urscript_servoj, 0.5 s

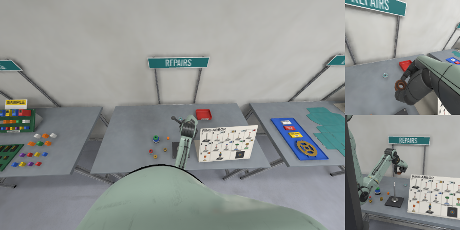R joints 34 1 124 1 -81 36, 531 -249 258, 38 19 -91, 48 -88 2, 20, tips 19 29 148, 20 83 150, 8 54 76, -14 52 67. Torso joints 839. Base. Head -18 51. Camera 103 -24 954, 60 -20 -78, -31 -95 0
servoj([0.5895, 0.0232, 2.1672, 0.0164, -1.4087, 0.6248])
rq_move(210)
set_thumb([0.019, 0.029, 0.148])
set_index([0.020, 0.083, 0.150])
set_middle([0.008, 0.054, 0.076])
set_ring([-0.014, 0.052, 0.067])
set_torso([0.839])
set_base([0.000, 0.000, 0.0000])
set_head([-0.3165, 0.8903])

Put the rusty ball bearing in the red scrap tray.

servoj([0.5918, 0.0213, 2.1717, 0.0184, -1.4105, 0.6232])
rq_move(244)
set_thumb([0.020, 0.042, 0.146])
set_index([0.022, 0.071, 0.147])
set_middle([0.008, 0.053, 0.076])
set_base([0.123, 0.000, 0.0036])
